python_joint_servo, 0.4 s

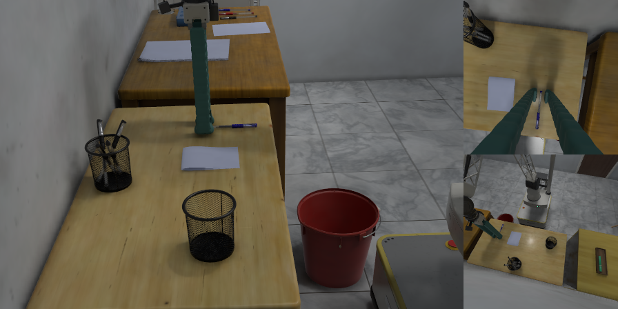R joints 10 23 99 0 58 -10, 831 -140 25, 0 0 -100, 0 -100 0, 28. Torso joints 145. Camera 747 1147 637, 1 -87 -49, -100 1 -4
arm.servo_j([0.180, 0.406, 1.724, 0.000, 1.011, -0.182])
arm.gripper.move(0.028)
torso.move(0.145)

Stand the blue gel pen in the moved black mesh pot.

arm.servo_j([0.180, 0.406, 1.724, 0.000, 1.010, -0.180])
arm.gripper.move(0.000)
